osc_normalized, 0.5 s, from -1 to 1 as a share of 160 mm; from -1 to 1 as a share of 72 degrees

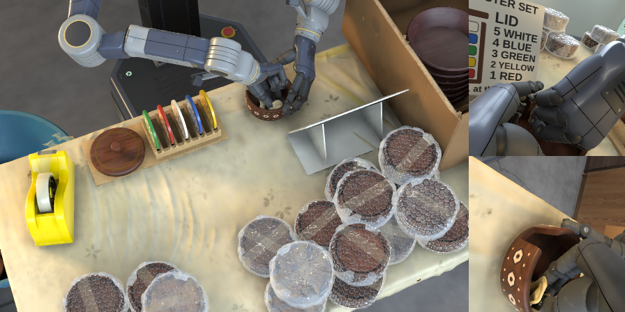R 560 -9 28, 58 24 -78, -69 65 -32, 0, tips 15 39 125, 24 52 126, 7 51 127, -10 44 55, -22 42 51. L 519 4 39, -4 -82 -57, -100 6 -2, 96, tips 18 1 126, 31 -126 113, 4 -116 123, -13 -112 119, -28 -97 106. Camera 1364 -508 1408, -46 22 -86, 46 89 -2

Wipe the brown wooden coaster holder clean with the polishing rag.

[-0.031, -0.081, 0.002, 0.022, 0.013, -0.315, 1.00, 0.007, 0.056, -0.034, -0.007, -0.029, -0.013, -0.003, -0.027, -0.019, 0.000, 0.000, 0.000, 0.000, 0.000, 0.000, 0.000, 0.000, 0.000, 0.000, 0.000, 0.000, -0.94, 0.000, 0.000, 0.000, 0.000, 0.000, 0.000, 0.000, 0.000, 0.000, 0.000, 0.000, 0.000, 0.000, 0.000, 0.000]
